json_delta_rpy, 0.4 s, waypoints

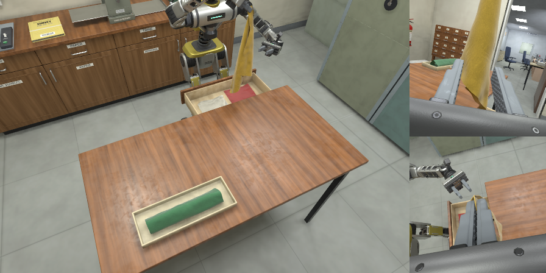R 483 -34 1343, 0 76 -64, 100 1 0, 2. L 400 166 1037, 45 -85 26, -88 -47 0, 38. Base. Camera 1465 -711 1845, -59 28 -76, 42 91 1

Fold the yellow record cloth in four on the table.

{"right": {"position": {"x": 0.8, "y": 1.8, "z": 0.0}, "rotation": {"roll": 0.0, "pitch": 0.1, "yaw": -5.6}, "grip": 0.00}, "left": {"position": {"x": -3.4, "y": -7.3, "z": -4.0}}, "base": {"forward": 0.6, "left": 0.0, "turn_left": 0.0}}
